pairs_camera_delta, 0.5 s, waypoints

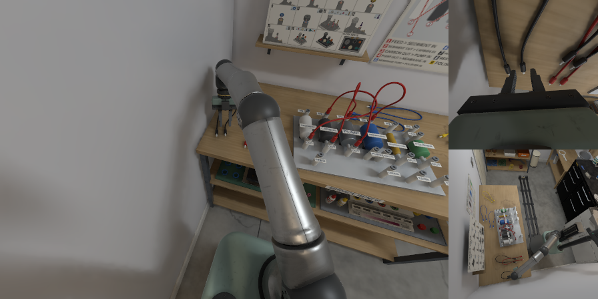R 5 -119 801, 1 85 53, 100 -2 1, 30. Base. Camera 1422, 0 -59 -80

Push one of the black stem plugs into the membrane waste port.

position x=+1 y=+26 z=+17 rotation rx=-0.1 ry=+0.1 rz=+0.1 | base forward=+0 left=+0 turn_left=+0.0
